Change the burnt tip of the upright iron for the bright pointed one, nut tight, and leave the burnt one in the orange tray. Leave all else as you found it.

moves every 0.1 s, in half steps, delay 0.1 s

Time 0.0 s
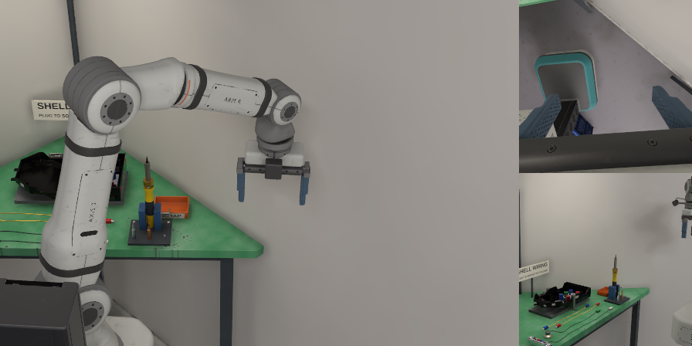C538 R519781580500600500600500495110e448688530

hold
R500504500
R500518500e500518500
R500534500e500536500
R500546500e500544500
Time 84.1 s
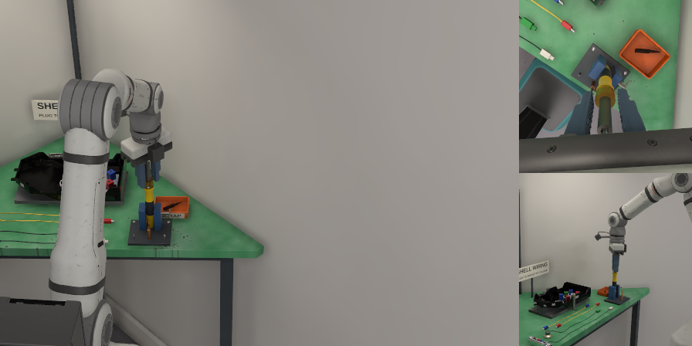C538 R450820641500600500565500576029e436716560

R500500500500380500500
R500500500500380500500
R500500500500378500500
R500500500502378500500
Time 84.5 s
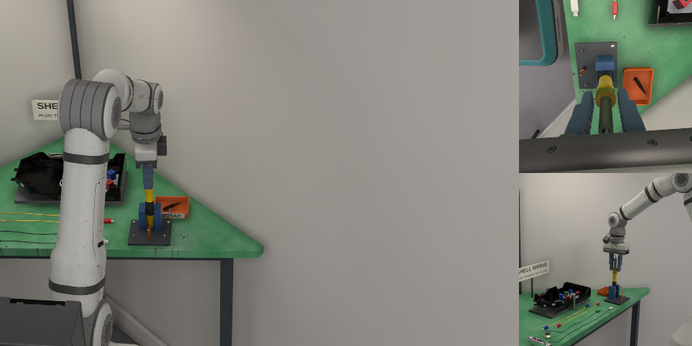C538 R450820640500600500481500598029e436716560

R500500500502380500500
R500498500500388500500
R500498500500430500500
R500500500500474500500
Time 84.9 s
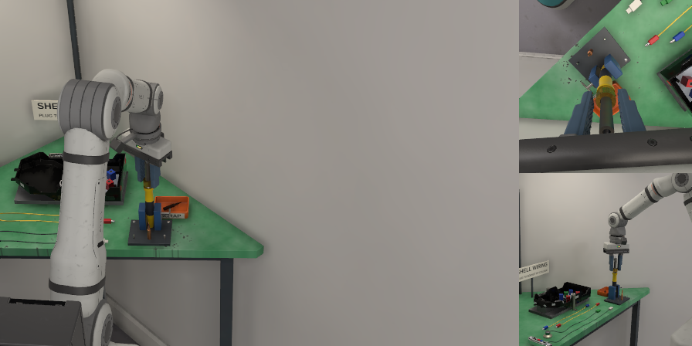C538 R450820641500600500412500548029e436716560

hold
hold
R500500500500504500471
R500500498500516500500
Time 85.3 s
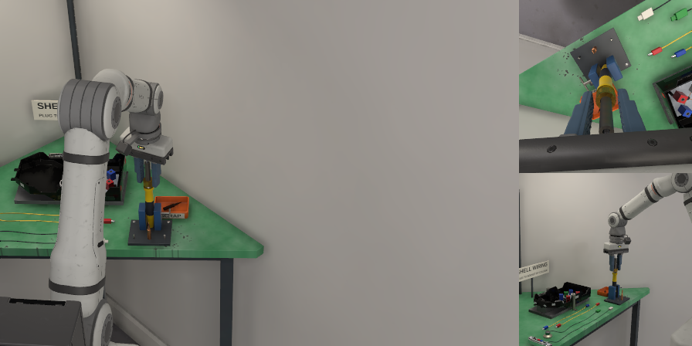C538 R450820641500600500407500538029e436716560

R500500500500556500500
R500498500500596500500
R502498500500616500500
R502498500500620500500
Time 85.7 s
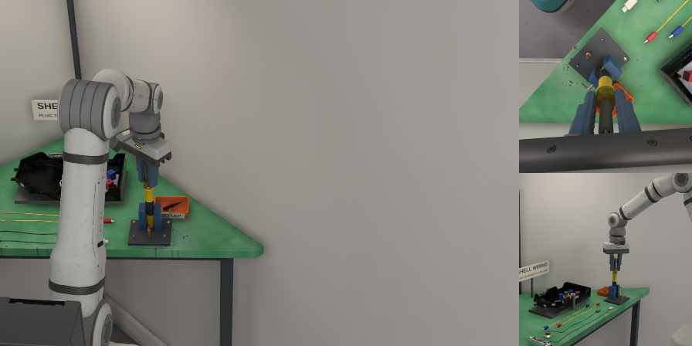C538 R450820640500600500429500570022e436716560

R502498500500620500500
R502498500500620500500
R502498498500620500500
R502498498500620500500
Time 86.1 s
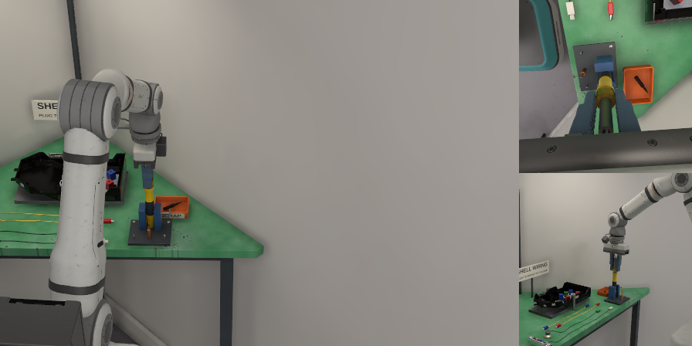C538 R450820641500600501510499599022e436716560

R502498498498620500500
R502498498498620500500
R502498498500620500500
R502498498500620500500
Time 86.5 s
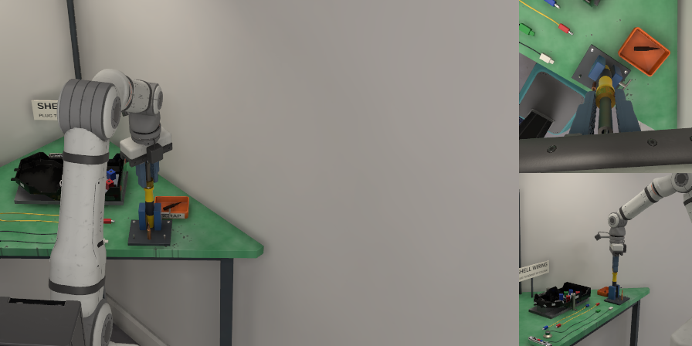C538 R450820641500600500584500554022e436716560

R502498498500620500500
R502498498500620502500
R502498498500620502500
R502498498498620500500
